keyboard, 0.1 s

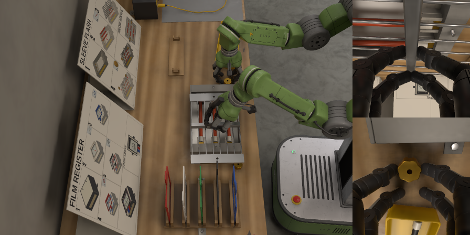R 133 1329 1037, 0 100 0, -100 0 1, 26, tips 18 -23 147, 18 19 147, -18 18 147, -18 -17 147. L 62 1242 779, -47 88 0, -1 0 -100, 8, tips 18 12 146, 18 -12 147, -18 -5 143, -18 5 143. Base. Camera 1349, -4 84 54, 100 4 0

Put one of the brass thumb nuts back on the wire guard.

R> d1 x5 thumb 0 4 -1 index 0 -8 -2 middle 0 -2 -3 ring 0 4 -2 L> x8 index -2 0 0
